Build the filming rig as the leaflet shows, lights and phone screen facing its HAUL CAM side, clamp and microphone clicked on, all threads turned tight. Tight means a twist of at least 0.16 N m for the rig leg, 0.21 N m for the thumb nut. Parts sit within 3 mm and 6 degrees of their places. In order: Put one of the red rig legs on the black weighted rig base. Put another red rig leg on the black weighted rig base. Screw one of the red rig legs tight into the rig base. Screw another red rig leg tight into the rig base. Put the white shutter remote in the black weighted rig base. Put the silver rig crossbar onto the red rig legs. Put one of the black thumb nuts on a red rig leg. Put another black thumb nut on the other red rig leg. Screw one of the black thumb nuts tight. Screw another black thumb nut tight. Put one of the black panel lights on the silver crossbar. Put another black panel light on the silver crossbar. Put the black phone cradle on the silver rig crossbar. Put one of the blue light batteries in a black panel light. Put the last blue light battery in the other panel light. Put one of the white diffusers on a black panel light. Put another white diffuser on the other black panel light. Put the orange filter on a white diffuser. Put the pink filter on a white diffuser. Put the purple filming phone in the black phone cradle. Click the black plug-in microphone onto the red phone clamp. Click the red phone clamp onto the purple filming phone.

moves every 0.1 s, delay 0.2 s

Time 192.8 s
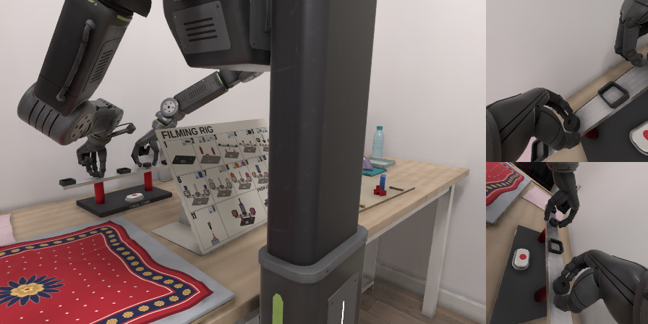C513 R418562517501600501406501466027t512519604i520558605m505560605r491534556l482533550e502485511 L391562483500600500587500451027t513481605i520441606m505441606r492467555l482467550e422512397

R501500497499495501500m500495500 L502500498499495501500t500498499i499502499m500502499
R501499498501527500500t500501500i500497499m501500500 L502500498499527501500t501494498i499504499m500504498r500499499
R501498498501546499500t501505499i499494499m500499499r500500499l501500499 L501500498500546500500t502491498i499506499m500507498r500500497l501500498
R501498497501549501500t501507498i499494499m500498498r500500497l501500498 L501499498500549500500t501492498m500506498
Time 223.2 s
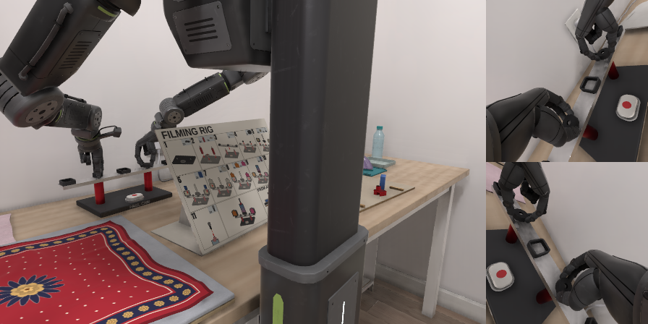C513 R418562515500600500407500536019t509523604i520553605m506557605r492534549l482533544e507483515 L392562484500600500533500406018t516474604i520444605m505443604r492466549l482467544e408502389

R501499501501510500500t505520494i498493498m500489496r500501499l500501499 L501499500501510500500t499468484m500514494r500499499l500499499
R501499501500511500500t506519494i498494498m500490496 L501499500501511500500t498469484m500513494
R501499501500511500500 L501499500500511500500t496470486i498517494m500512495
R501499501500511500500t507521493i498493498r499501499l500501500 L501499500500511500500
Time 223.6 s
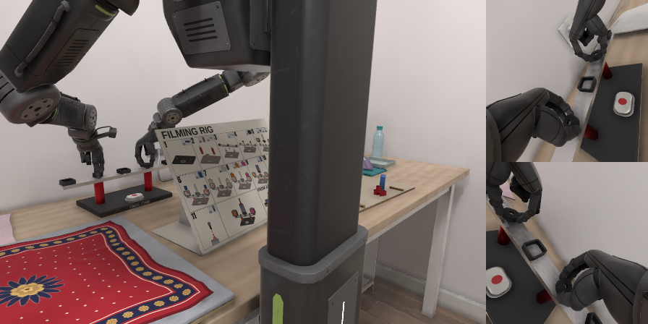C513 R418562515500600500411500546020t508522604i520553605m506557605r492535548l482534543e507485514 L391562484500600500522500402018t518475604i520444605m504444604r492465548l482465543e406500389

R502499501500511500500t509525491i498491497m498487495 L501499500500510500500t494472487m501511496r499499499
R502499501501511500500t510526490i498490496m498486494 L502499500500510500500t493472487i498516494m501510496
R502499501500511500500e495501497 L502499500500510500500t492472487
R502499501500511500500t511526490 L502499500500511500500t491473487
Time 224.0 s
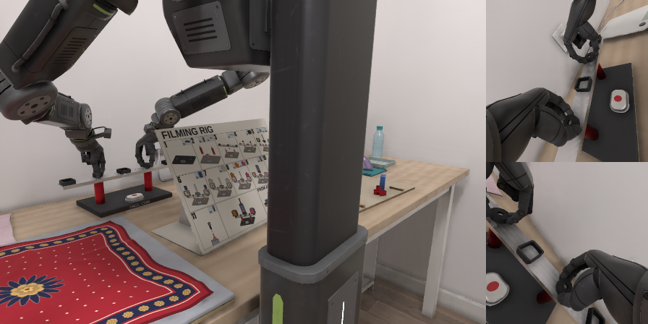C513 R418562515500600499417500555019t507523604i521552605m505557605r491536547l482535543e506486513 L391562484500600500511500401018t519475604i520444605m505445604r491464547l482465543e405499389

R502498501500511500500t512527489i497490496m500485494 L502499500500511500500t490472487
R502498501501511500500t513528489i497489496 L502499500500511500500t490471486i499517494e497494506
R502498501501511500500 L502499500500511500500t489470485m501511495
Rt515526490
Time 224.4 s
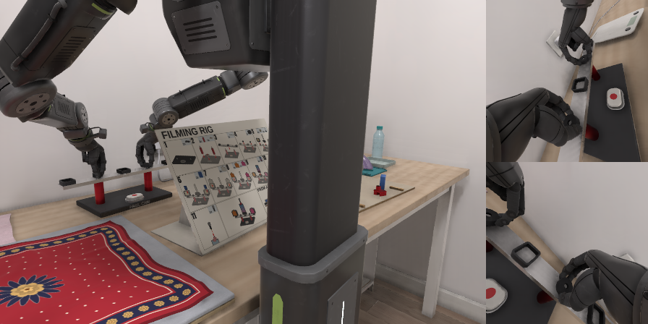C513 R418562515500600500423500564018t506524604i521552605m506558605r491536547l481535543e505487512 L391562484500600500500500400018t520475604i520444605m504445604r491464547l482465543e405498390

R502498501500505500500t515525490i496490497m498485494 L502498499500505500500
Rt516524491i496491497m498486494 Lt486470485
Rt517523492m499487495
Rt517522492m500489495
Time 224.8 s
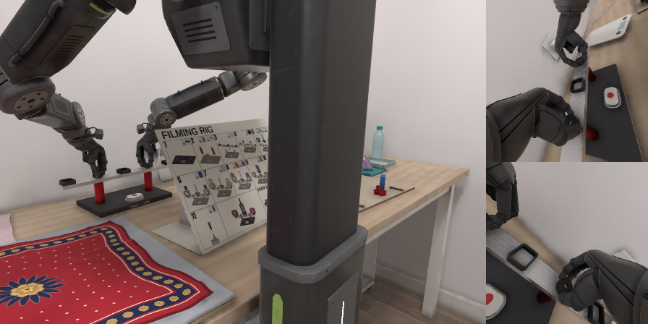C513 R418562516500600500427500569019t506524604i521554605m505557605r491536547l481535543e505487511 L391562484500600500494500400017t521474604i521444605m505445604r491464547l482465543e404497391

R501499500m500490496
hold
Lt486471486i497515495m501510496
Rt515524491i498488496 L502499500
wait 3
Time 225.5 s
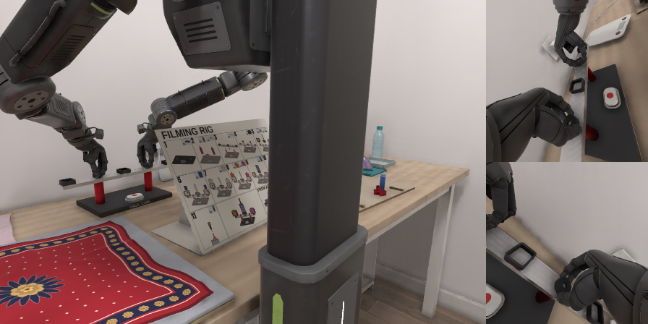C513 R419562516500600500428500569019t509523604i520554605m505556605r491536547l481535543e505487511 L391562484500600500494500400018t520474604i520444605m504444604r491464547l482465543e404497391

Rt508512497i498494498m500495498 Lt494485495i499508498m500506498
Rt499500500i499500500m500499500 L500499499t501500500i500499500m500501500
Rt500499500i500501500m500501500 Lt500501500i500498500m500499500
R500497499t501499500i500501500m500502500 L501497499t499501500i500498500m500498500
